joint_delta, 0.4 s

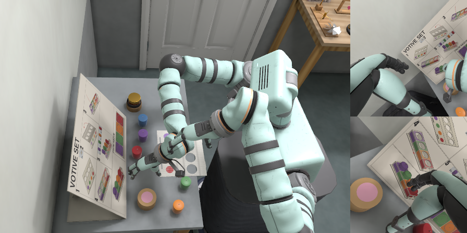R joints 117 31 -81 100 99 -105 131, 528 64 901, -3 1 -100, 100 -3 -3, 77, tips 13 -5 105, 20 84 105, 5 84 105. L joints 150 71 -73 107 149 -126 115, 434 131 1194, 0 0 -100, -100 0 0, 81, tips 13 10 103, 18 -89 104, 3 -90 105. Torso joints 125. Camera 610 512 1881, -18 -56 -81, -98 14 12

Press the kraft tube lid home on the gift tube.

R481422521427442546409500t500500500i500500500m500500500 L499500500501499501500500
